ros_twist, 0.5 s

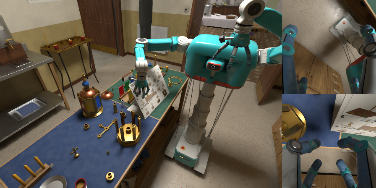R 490 -376 1040, 1 -1 -100, -76 65 -1, 44, tips 0 -29 123, 29 0 123, 0 29 123, -29 0 123. L 414 67 1358, 0 0 -100, 0 -100 0, 126, tips 0 73 123, 73 0 123, 0 -73 123, -73 0 123. Base. Camera 1175 40 1645, -68 -42 -60, -52 86 -1

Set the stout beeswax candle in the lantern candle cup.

right_twist: {linear: {x: 0.000, y: 0.000, z: 0.000}, angular: {x: 0.00, y: 0.00, z: 0.00}}
right_gripper: {position: 0.044}
right_thumb: {thumb_x: 0.000, thumb_y: 0.000, thumb_z: 0.000}
right_index: {index_x: 0.000, index_y: 0.000, index_z: 0.000}
right_middle: {middle_x: 0.000, middle_y: 0.000, middle_z: 0.000}
right_ring: {ring_x: 0.000, ring_y: 0.000, ring_z: 0.000}
left_twist: {linear: {x: 0.000, y: 0.000, z: 0.000}, angular: {x: 0.00, y: 0.00, z: 0.00}}
left_gripper: {position: 0.126}
left_thumb: {thumb_x: 0.000, thumb_y: 0.000, thumb_z: 0.000}
left_index: {index_x: 0.000, index_y: 0.000, index_z: 0.000}
left_middle: {middle_x: 0.000, middle_y: 0.000, middle_z: 0.000}
left_ring: {ring_x: 0.000, ring_y: 0.000, ring_z: 0.000}
cmd_vel: {linear: {x: -0.273, y: 0.000}, angular: {z: 0.000}}
